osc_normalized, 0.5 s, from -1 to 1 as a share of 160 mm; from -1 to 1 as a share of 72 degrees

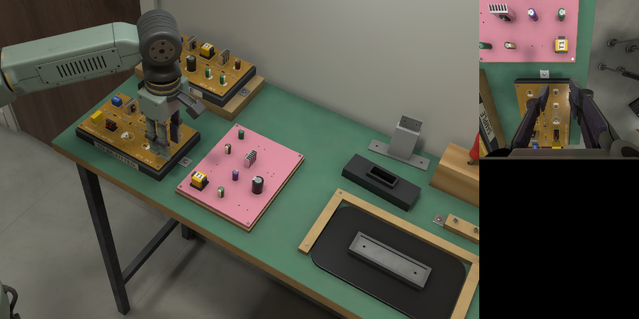R 687 158 952, 0 1 -100, -98 -21 0, 35. Camera 250 -435 1728, 49 45 -75, 71 -71 4

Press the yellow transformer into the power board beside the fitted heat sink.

[0.069, -0.428, -0.109, 0.000, 0.000, 0.000, 0.41]
